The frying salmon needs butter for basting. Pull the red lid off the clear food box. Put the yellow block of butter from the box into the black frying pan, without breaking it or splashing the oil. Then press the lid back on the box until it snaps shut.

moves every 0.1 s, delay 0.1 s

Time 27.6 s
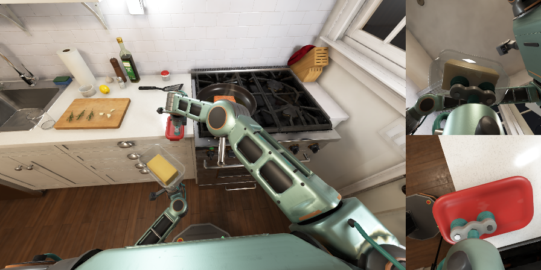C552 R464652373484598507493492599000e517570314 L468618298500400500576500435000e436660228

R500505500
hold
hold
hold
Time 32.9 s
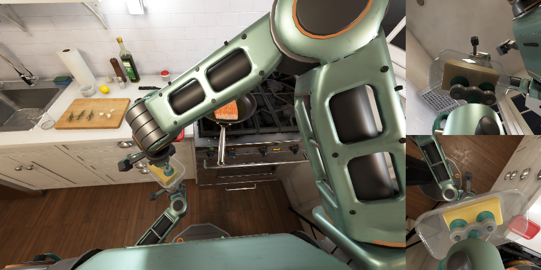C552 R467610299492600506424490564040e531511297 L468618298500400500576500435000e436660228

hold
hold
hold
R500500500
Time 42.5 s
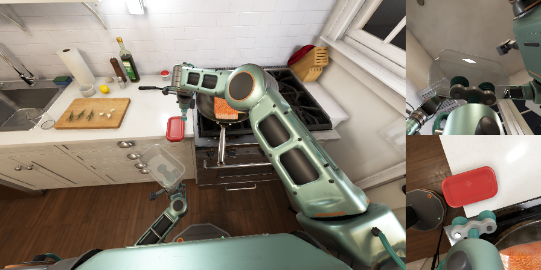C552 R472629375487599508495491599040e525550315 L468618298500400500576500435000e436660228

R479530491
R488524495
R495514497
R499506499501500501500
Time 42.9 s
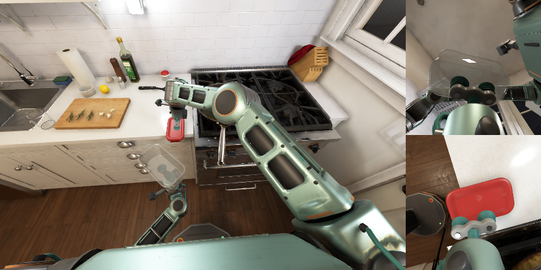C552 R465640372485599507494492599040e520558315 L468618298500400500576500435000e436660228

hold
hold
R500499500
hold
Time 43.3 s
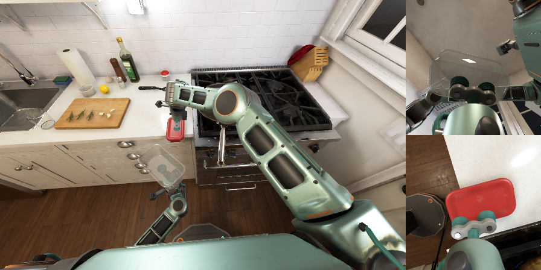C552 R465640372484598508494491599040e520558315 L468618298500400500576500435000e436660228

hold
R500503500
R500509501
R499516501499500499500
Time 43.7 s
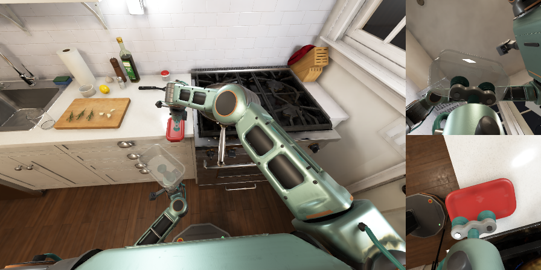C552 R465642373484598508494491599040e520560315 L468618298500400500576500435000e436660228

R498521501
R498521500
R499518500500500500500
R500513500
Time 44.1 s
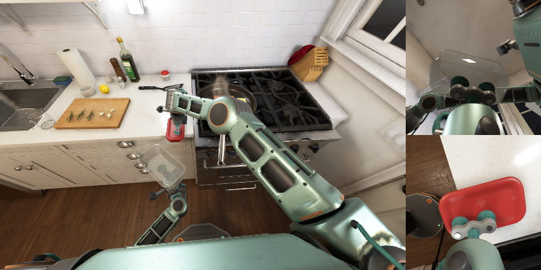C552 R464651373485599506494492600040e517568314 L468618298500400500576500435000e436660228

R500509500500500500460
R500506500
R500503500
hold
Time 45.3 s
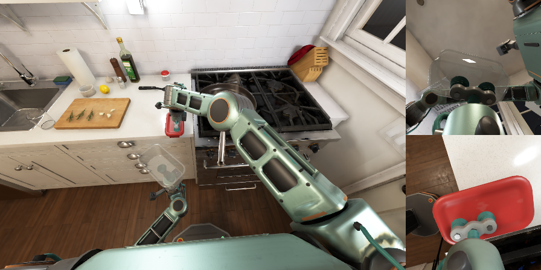C552 R464642373486599506494493600000e517562314 L468618298500400500576500435000e436660228

hold
hold
R500500501501500501500
hold
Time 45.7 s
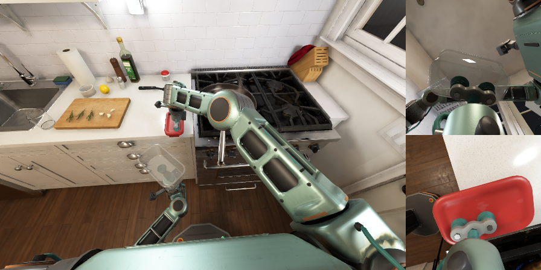C552 R464642373485599506494493600000e517562314 L468618298500400500576500435000e436660228

hold
R500499500
R500493499500499501500
R500484498500497502500
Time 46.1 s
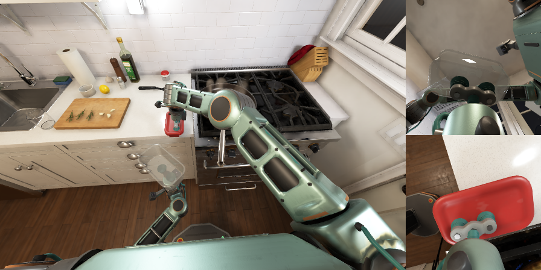C552 R464640373485599507493492599000e518560314 L468618298500400500576500435000e436660228

R501471495500494502500
R502461491500491503500
R502455485500490503500
R502454480500489503500
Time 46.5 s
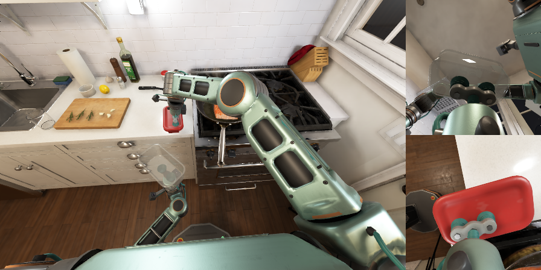C552 R465625369481598505482491598000e525546314 L468618298500400500576500435000e436660228

R503457475500489503500
R504460470500489503500
R504463465500489504500
R505466461499489504500
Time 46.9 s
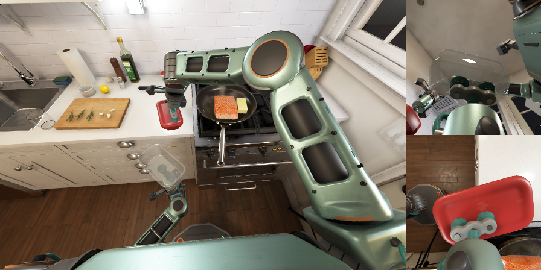C552 R467607356477597503466489593000e536529311 L468618298500400500576500435000e436660228

R505471459499489503500
R505474456499488503500
R506478454500489503500
R506481453500489503500
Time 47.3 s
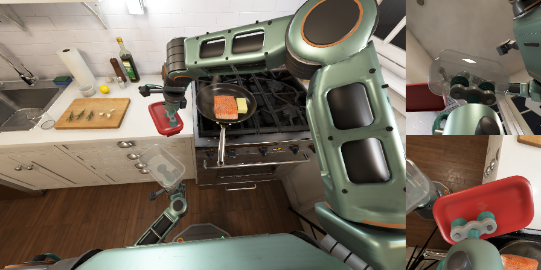C552 R469596337473596499451487586000e548517307 L468618298500400500576500435000e436660228

R506484451499489503500
R506488450499489503500
R507492449499488503500
R507496450499488503500e517495497
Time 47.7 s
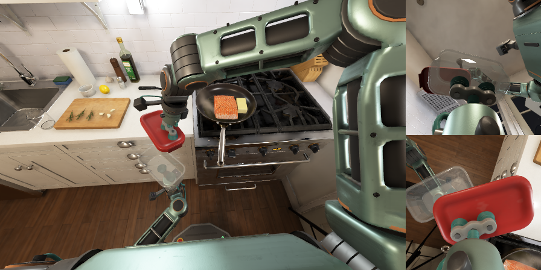C552 R472590316470595495438485577000e557510303 L468618298500400500576500435000e436660228

R506503453499489503500e512499500
R505509459499491503500e507502502
R503511472499493502500e503504503
R501509483499495502500
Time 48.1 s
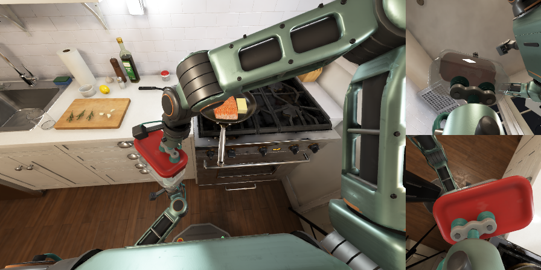C552 R474593299469594490428483567000e560510303 L468618298500400500576500435000e436660228

R500505493
hold
hold
R500500500
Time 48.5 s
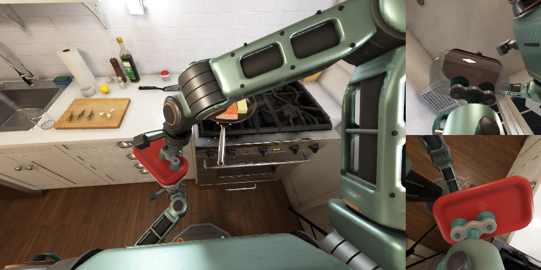C552 R474595297468594489427483566000e560511303 L468618298500400500576500435000e436660228

hold
R500503500500500500500
R500506500500500499500
R499510500
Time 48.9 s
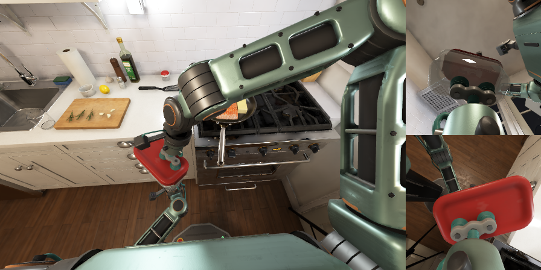C552 R474596297469595489427484566000e559511303 L468618298500400500576500435000e436660228

R498512500
R498510501
R497507502
R496504502499500500500
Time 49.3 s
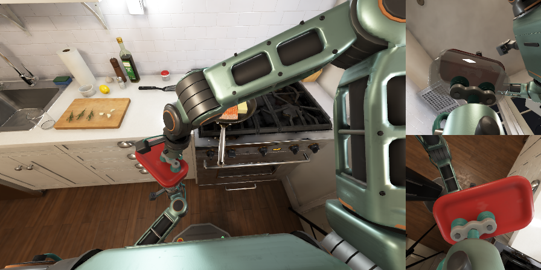C552 R473600298470595489427484566000e557513305 L468618298500400500576500435000e436660228

R495502503
R496503502499500499500
R498503501498501498500
R498504501498501497500
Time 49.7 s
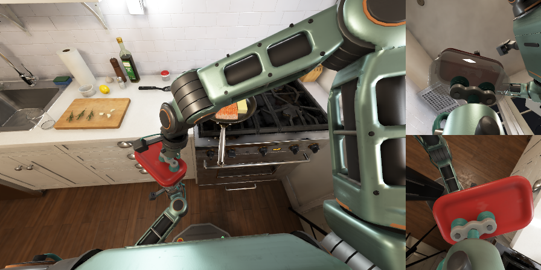C552 R472601298473595485426489566000e554514306 L468618298500400500576500435000e437660228

R498504500498500498500
R498503498499500499500
R498501495
R498501495501501500500
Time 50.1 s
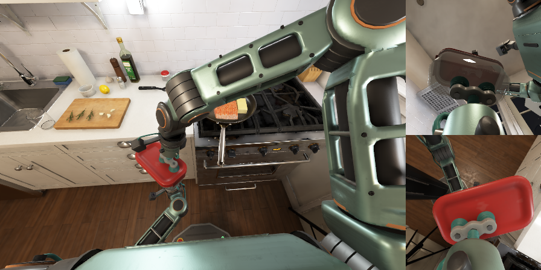C552 R472602297477596483426494566000e552514305 L468618297500400500576500435000e436660228

R498502496502500499500
R498503497504500498500
R498503498506500497500
R499503498506500497500
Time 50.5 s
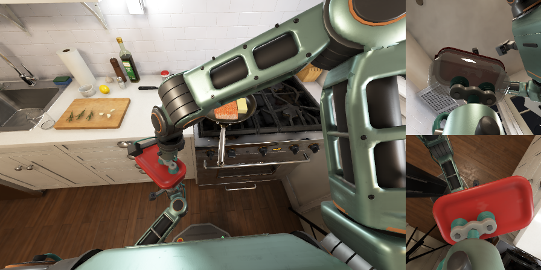C552 R472603297482598490426493567000e548511302 L468618297500400500576500435000e436660228

R499504498504500497500
R500506499502500498500
R501508501
R501511501
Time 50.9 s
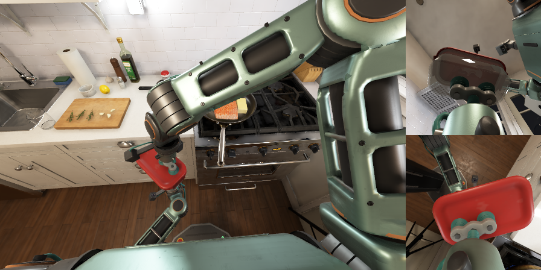C552 R472604297486599494425493566000e544510300 L468619298501400500576501435000e436660228

R501515500
R500517499
R500518499
hold
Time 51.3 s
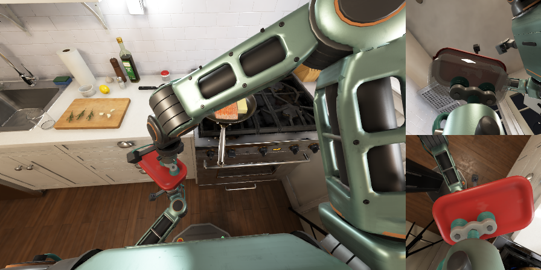C552 R472607297485599494425493566000e543512302 L468621298502400500576501435000e437660227

R500510499
R500501499
R500493499
R500491499
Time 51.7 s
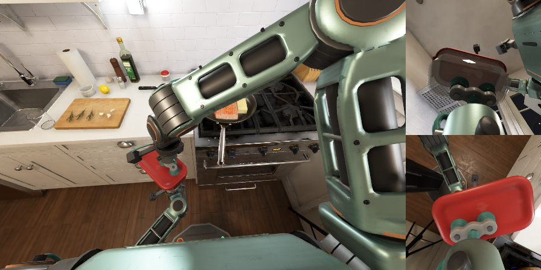C552 R472605297486599494425493566000e544510301 L468618298501400500576501435000e436660228

R500491499
R500493500
R500495500
hold
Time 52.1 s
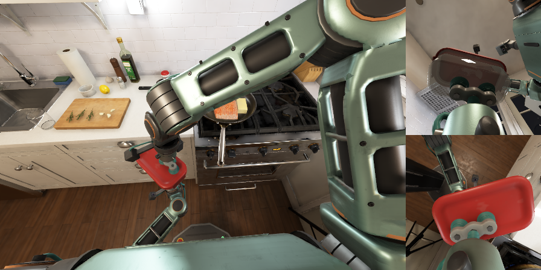C552 R472603297486599494425494566000e544510300 L468617298500400500576501435000e434660229

hold
hold
R500496500 L500503500499500499530
hold
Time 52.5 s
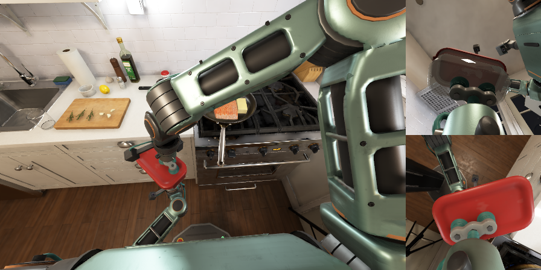C552 R472603297487599494425494566000e544510300 L468617298500400500576500435000e435660229

hold
hold
L501500499500500500500
L500500500
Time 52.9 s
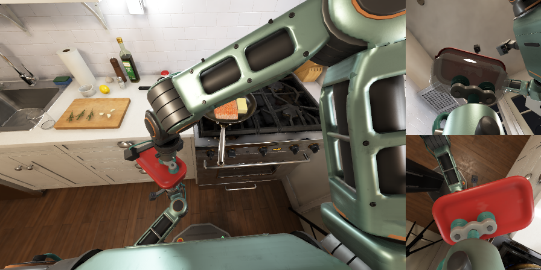C552 R472602297485599494425493566000e545509300 L468618298500400500576500435040e435660229

Le502500505
hold
R500497500 L501503500
R500493502 L501507499
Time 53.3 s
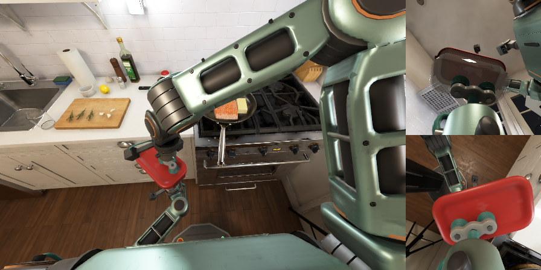C552 R472602297486599494425493566000e545509299 L468618298500400500576500435040e437660229

R499489510500502501500 L500512499
R498487520500505501500 L500517500
R497491532500508500500 L501517501e517499489
R497496543500510500500 L502512500e501500489
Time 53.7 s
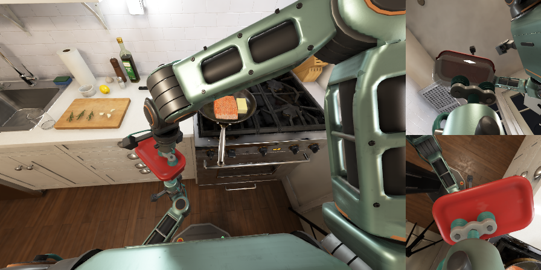C552 R471597305485599495430493571000e546508299 L468624298500400500576500435040e444660225

R496502548500511501500 L501507498500500501500e495500493
R495506549501512501500 L499503499501499502500
R496509550501512501500 L500501499503498504500
R496512548501512501500 L502499498506498507500
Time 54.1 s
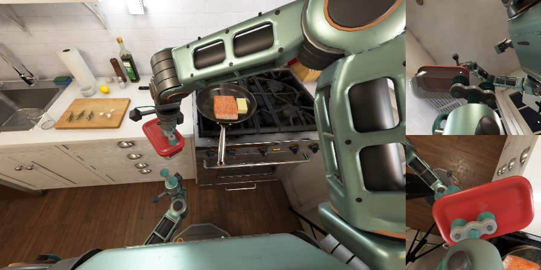C552 R469599326485599497444493582000e542514303 L469626297503400498577504436040e442660224

R496514548501512501500 L503499497509497510500
R496516548501512500500 L504499496511496513500
R496519548500512500500 L504499496511496515500
R496522547501512501500 L503498498511496515500
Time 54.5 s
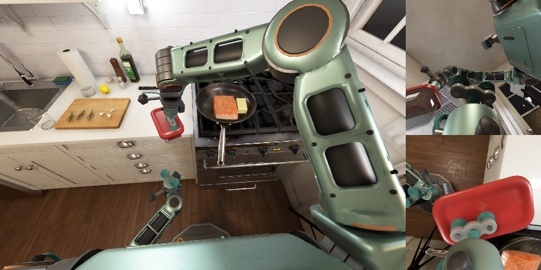C552 R468606348485599500459494591000e534524308 L470626295522404484577527442040e428659234

R496526544501512501500 L502498499511495515500
R496529542501512501500 L501497500511495515500e445478542
R497532539501512500500 L500497501510496515500e439467548
R497536534501512500500 L499496502510496515500
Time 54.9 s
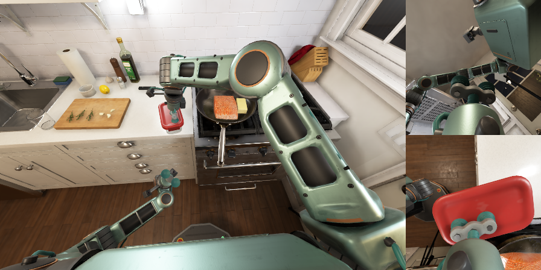C552 R466618366485599503476494597000e524540312 L471625295544415472572552454040e405650252

R497541527501511501500 L498496503510496516500e446447553
R499542519501510501500 L498496505510496516500
R500537511501508500500 L498497506509495517500
R500529506501506500500 L497496506509495517500
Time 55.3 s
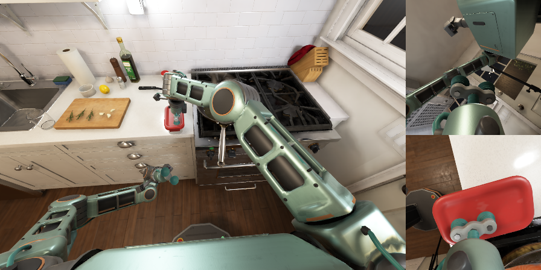C552 R466635374486599505491494599000e517559313 L470623297564432465560573467040e385626273

R499519502501503501500 L496497507508496516500
R499512501 L496497507508496515500
R500507501 L498498506506497512500
R500504501 L499499504504498508500
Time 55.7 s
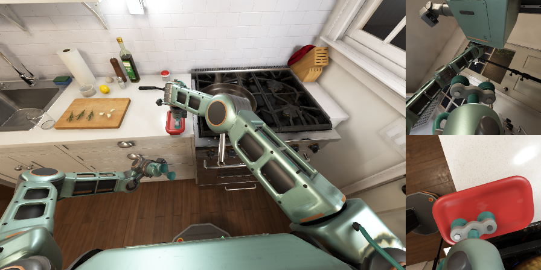C552 R465641376486599506494493600000e516564313 L469622300579451463544587479040e377604282

R500503500 L500500502
hold
L500500501
R500502500500500501500
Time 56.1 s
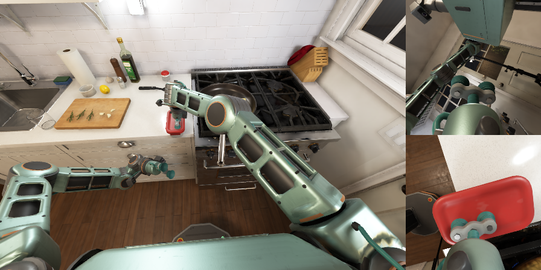C552 R465641376486599506494493600000e516564313 L468622301581454463542589481040e377602284

L500500501500500501500
hold
hold
R500502500500500501530 L500499502501500502500
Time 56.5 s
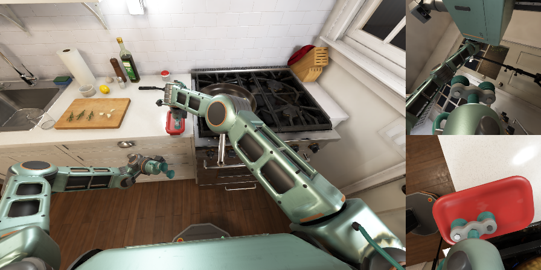C552 R465641376486599506494493600000e516564313 L468622301581455463541589481040e376601284

R500502500500500500500 L499499504502499505500
R500498500 L497499508504497510500
R501491499 L495498511506496514500
R503480498500500500500 L494498513507496516500
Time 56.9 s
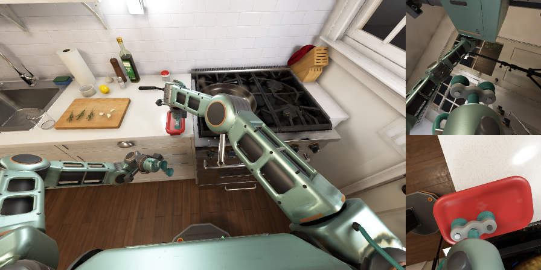C552 R466640375487599506494493600040e516562313 L467621304588469464529595488040e374589286

R508470497500499499500 L494498514508496517500
R516463493499498499500 L493498516509495517500
R525462488499497498500 L494498516510495516500
R533464485499496498500 L494499516512496514500
